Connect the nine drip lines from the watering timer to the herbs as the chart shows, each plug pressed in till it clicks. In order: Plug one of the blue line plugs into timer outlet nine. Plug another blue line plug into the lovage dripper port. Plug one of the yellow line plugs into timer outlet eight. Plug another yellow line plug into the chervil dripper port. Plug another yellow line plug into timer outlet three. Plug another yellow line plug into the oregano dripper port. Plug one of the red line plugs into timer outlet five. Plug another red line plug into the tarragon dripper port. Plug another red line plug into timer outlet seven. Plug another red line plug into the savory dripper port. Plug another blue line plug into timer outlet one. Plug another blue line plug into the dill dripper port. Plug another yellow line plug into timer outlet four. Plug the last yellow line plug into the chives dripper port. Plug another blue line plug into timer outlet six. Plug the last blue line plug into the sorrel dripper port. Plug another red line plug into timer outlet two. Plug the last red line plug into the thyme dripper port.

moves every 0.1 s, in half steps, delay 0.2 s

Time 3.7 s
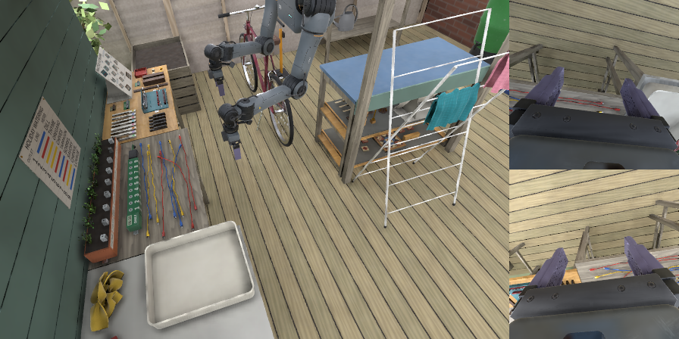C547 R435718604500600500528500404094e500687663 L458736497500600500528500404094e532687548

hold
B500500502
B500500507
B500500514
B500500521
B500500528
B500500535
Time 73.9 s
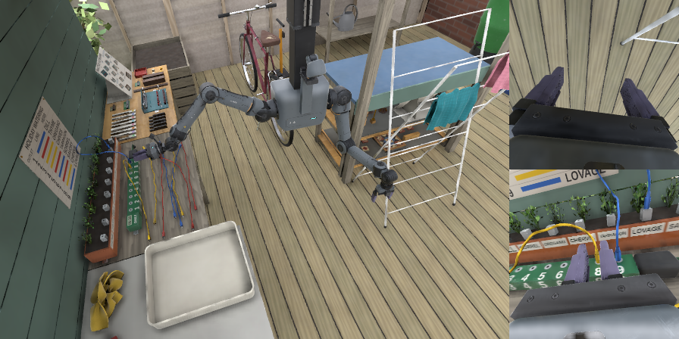C547 R311766536407507464464501593021e424707592 L670888524500600500598500520094e625839603

R520454500489508453500e535458534
R520480498485510436500e521476532
R523492496481514430500e498500536
R523498496479520429500e486514517
R521500496477530433500
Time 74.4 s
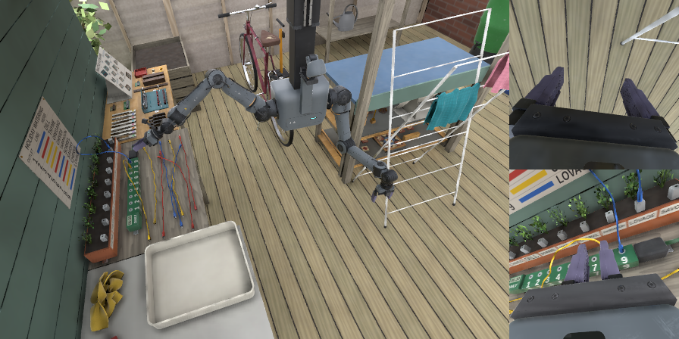C547 R318754536420551469483530594021e431698602 L670888524500600500598500520094e625839603

R521500496478538437500
R520500498478548441500
R518500498480554446500
R518500498479556448500
R518500498479556448500e485562398
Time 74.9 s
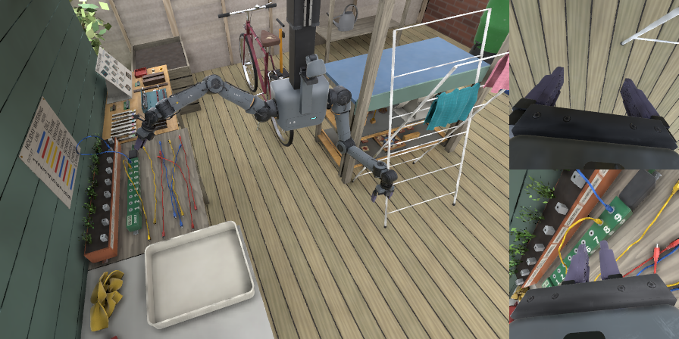C547 R323754535449584482544543579021e427705589 L670888524500600500598500520094e625839603

R517500496481552452500
R517498496484544458500
R514498498487534468500
R510498501494520479500
R504500502497510490500
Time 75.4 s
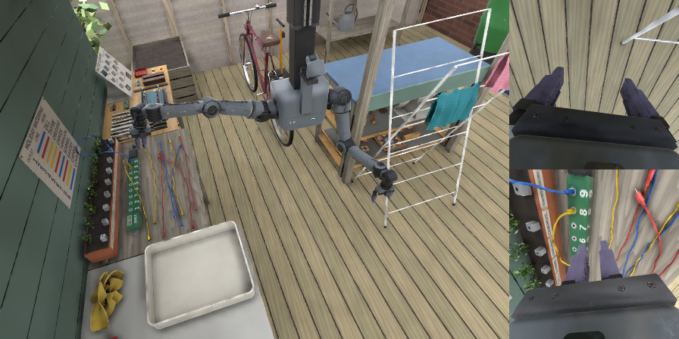C547 R327753534477596484585528546021e420725570 L670888524500600500598500520094e625839603

hold
R500500498
hold
hold
hold
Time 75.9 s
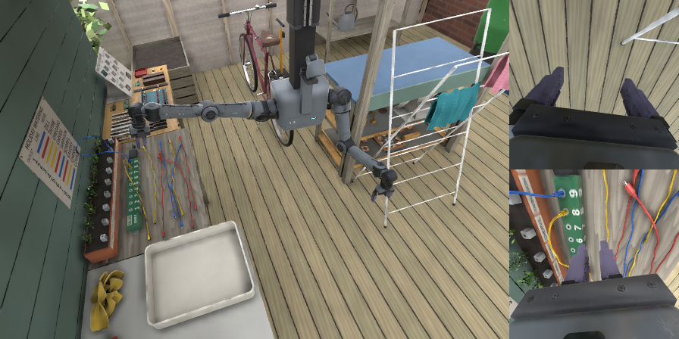C547 R328753535479597484587526543021e419728571 L670888524500600500598500520094e625839603

B505501500
B513501500
B521502500
B530503500
B538503500
B545503500
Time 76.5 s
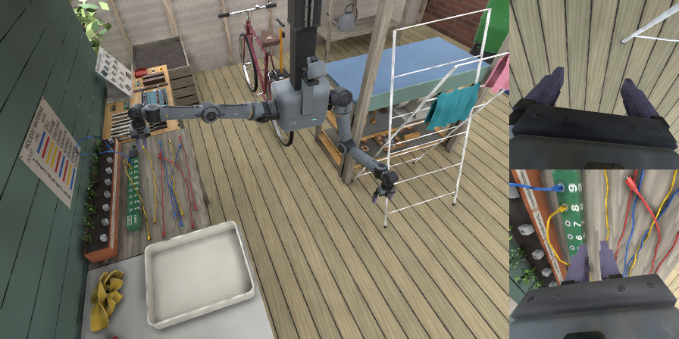C547 R330753527479597484586526543021e421728562 L672888516500600500598500520094e627839594

B551504500
B557505500
B561506500
B565506500
B567506500
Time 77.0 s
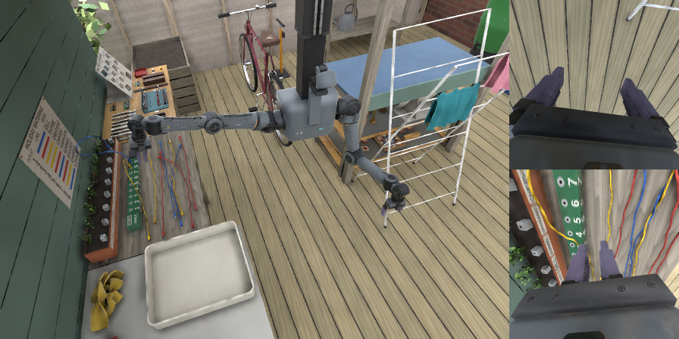C547 R338753498479597484586526543021e430728534 L680888488500600500598500520094e636839566

B568505500
B567505500
B566506501
B563506501
B560505500
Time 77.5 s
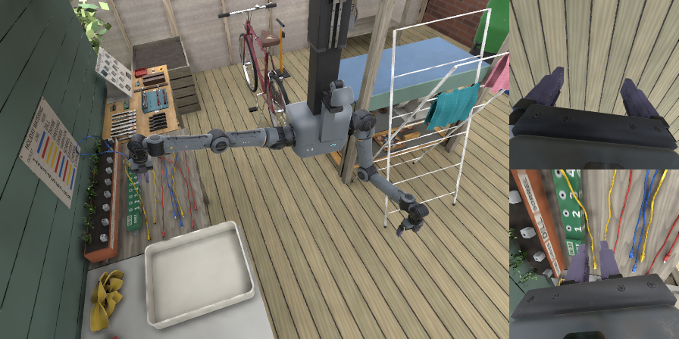C547 R349753461479597484586526543021e440728498 L691888451500600500598500520094e646839530

B555504500
B549504500
B543504500
B536503500
B528502500
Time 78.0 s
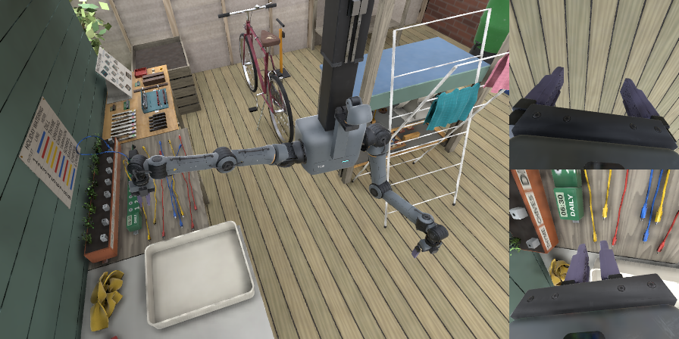C547 R357753433479597484586526543021e449728469 L699888423500600500598500520094e655839502

B519502500
B510501500
hold
hold
hold
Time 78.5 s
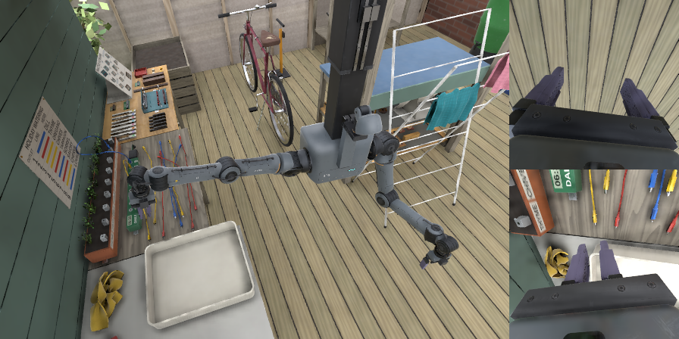C547 R360753424479597484586526543021e451728460 L702888414500600500598500520094e657839493

hold
hold
hold
hold
hold
